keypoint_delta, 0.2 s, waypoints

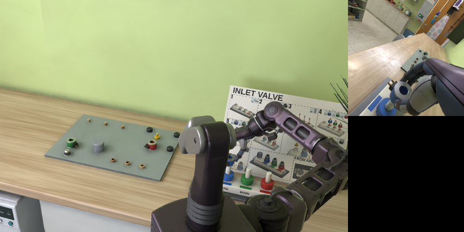R 215 749 1023, -18 97 -14, -98 -17 12, 29, tips 11 18 104, 20 59 105, 5 60 105, -8 36 47, -18 35 43. Base. Camera 877, 2 51 86, 100 -5 0

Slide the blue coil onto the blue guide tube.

R497500503490498500519503487t502523493i498487496m500490497r500500500l500500500 B500500500
